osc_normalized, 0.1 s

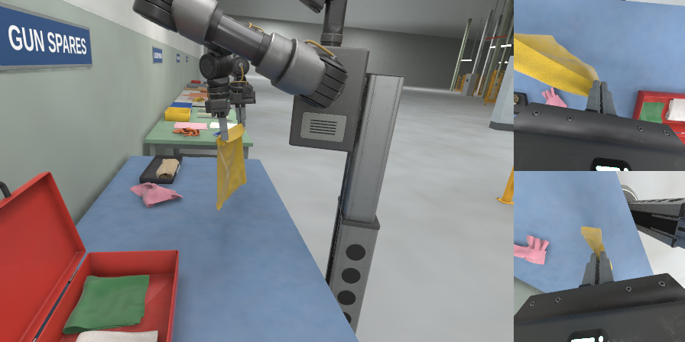R 337 -119 1136, -14 8 -99, -99 1 14, 4. L 336 118 1136, -14 -8 -99, -19 98 -6, 2. Base. Camera 78 1049 1351, 15 -94 -32, -98 -18 7

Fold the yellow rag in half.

[0.000, 0.000, 0.000, 0.000, 0.000, 0.000, 1.00, 0.000, 0.000, 0.000, 0.000, 0.000, 0.000, 1.00, 0.000, 0.000, 0.000]
